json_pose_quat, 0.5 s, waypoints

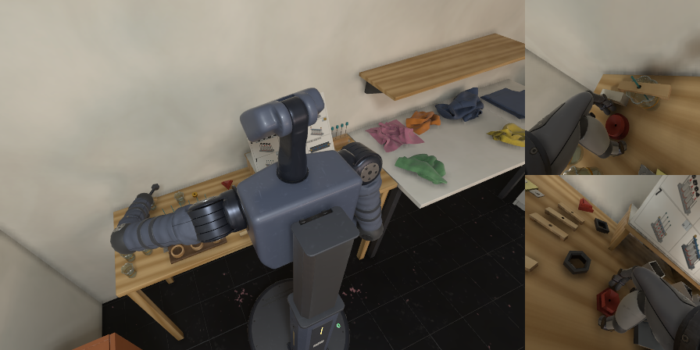R 348 -84 18, 0 0 -100, 99 -12 0, 61, tips 15 9 125, 24 85 125, 6 84 125, -10 40 66, -21 39 60. L 570 533 18, 0 0 -100, -64 -77 0, 60, tips 15 -9 124, 24 -84 125, 6 -85 125, -10 -40 66, -22 -39 60. Base. Camera -395 220 1097, 66 -21 -72, -38 -92 -8
{"right": {"position": [0.348, -0.084, 0.018], "rotation": [0.002, 0.750, 0.662, 0.000], "gripper": 0.061, "thumb": [0.015, 0.009, 0.125], "index": [0.024, 0.085, 0.125], "middle": [0.006, 0.084, 0.125], "ring": [-0.010, 0.040, 0.066], "little": [-0.021, 0.039, 0.060]}, "left": {"position": [0.570, 0.533, 0.018], "rotation": [0.002, 0.940, -0.340, 0.001], "gripper": 0.060, "thumb": [0.015, -0.009, 0.124], "index": [0.024, -0.084, 0.125], "middle": [0.006, -0.085, 0.125], "ring": [-0.010, -0.040, 0.066], "little": [-0.022, -0.039, 0.060]}, "base": [0.000, 0.000, 0.000]}

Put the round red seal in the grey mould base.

{"right": {"position": [0.348, -0.084, 0.016], "rotation": [0.002, 0.750, 0.661, 0.001], "gripper": 0.058, "thumb": [0.015, 0.013, 0.125], "index": [0.024, 0.080, 0.125], "middle": [0.006, 0.080, 0.125], "little": [-0.021, 0.039, 0.059]}, "left": {"position": [0.571, 0.533, 0.016], "rotation": [0.001, 0.940, -0.340, 0.001], "gripper": 0.058, "thumb": [0.015, -0.013, 0.124], "index": [0.024, -0.080, 0.125], "middle": [0.006, -0.081, 0.125], "little": [-0.021, -0.039, 0.060]}}
